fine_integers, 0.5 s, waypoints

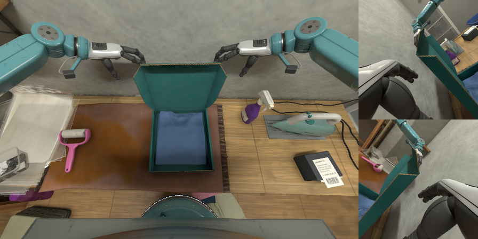R 689 -191 324, 9 37 -93, 21 90 38, 96, tips 15 -13 123, 22 106 124, 4 106 125. L 677 187 324, 11 -36 -93, -26 89 -38, 96, tips 15 12 123, 21 -106 124, 4 -106 125. Base. Head 0 65. Camera 284 0 725, 42 0 -91, 0 -100 0
68872,-19056,32427,3523,30204,5924,9600,1513,-1253,12283,2156,10606,12410,376,10644,12531,67656,18703,32406,-4357,29982,-5876,9600,1512,1206,12282,2146,-10610,12409,424,-10650,12541,0,0,0,23,11357

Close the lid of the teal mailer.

67683,-16076,31850,3054,30140,6546,9600,1520,-1251,12284,2155,10610,12434,379,10662,12529,66840,15496,31806,-3892,29941,-6515,9600,1569,1228,12336,2146,-10620,12409,427,-10667,12539,1,-1,0,48,11364
